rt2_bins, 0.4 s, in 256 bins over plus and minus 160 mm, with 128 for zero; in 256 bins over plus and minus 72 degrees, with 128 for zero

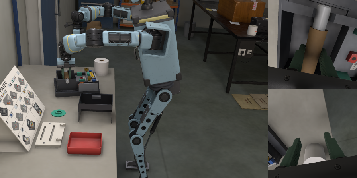R 506 -218 201, 0 0 -100, -5 -100 1, 50. L 545 103 89, 0 0 -100, -98 -21 0, 30. Base. Camera 269 2025 959, -8 -90 -44, -100 5 7

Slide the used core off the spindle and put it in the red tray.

0 130 132 137 140 128 128 139 128 129 146 128 128 128 191 128 128 128
